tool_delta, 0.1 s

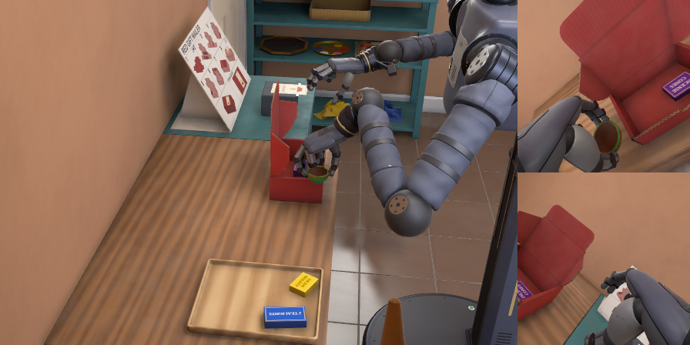R 189 800 1794, -56 82 -13, -80 -57 -18, 76, tips 15 1 124, 23 92 125, 6 92 125, -10 40 66, -21 39 59. L 148 848 1436, -1 100 0, 99 1 -13, 47, tips 15 -15 124, 24 -77 125, 7 -78 125, -10 -42 56, -22 -42 51. Base. Camera 1763, 0 51 86, 100 0 0

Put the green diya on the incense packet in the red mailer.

R499500500500500500499t500500500i500500500m500499500r500500500l500500500 L558495501500500500485t501486498i499507499m500507498r500501501l501500500
